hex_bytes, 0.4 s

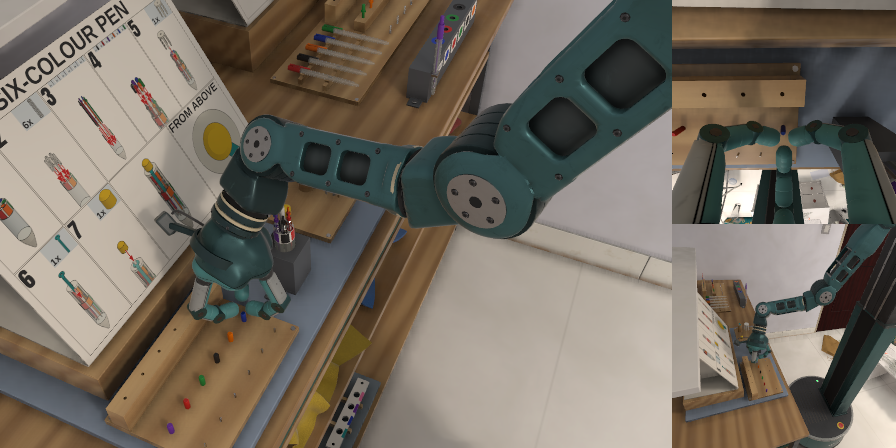R -118 713 527, 0 100 0, 81 0 58, 12, tips 0 -14 137, 13 7 136, -13 7 136. Base. Camera 760, 0 73 69, 100 0 0

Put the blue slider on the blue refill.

7FB7FD80B81080C7F5E9C800800800800800800800800800800800800
